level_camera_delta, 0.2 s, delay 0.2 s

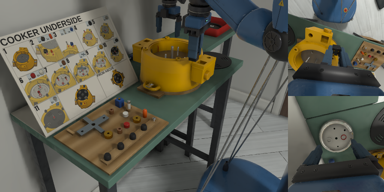R 112 446 1258, 0 100 0, 78 0 -62, 94. L 162 359 817, -1 100 -1, -52 -1 -85, 25. Base. Camera 520, 0 54 84, 100 0 0

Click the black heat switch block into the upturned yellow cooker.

R500500500 L535512530500514498475 B500500500
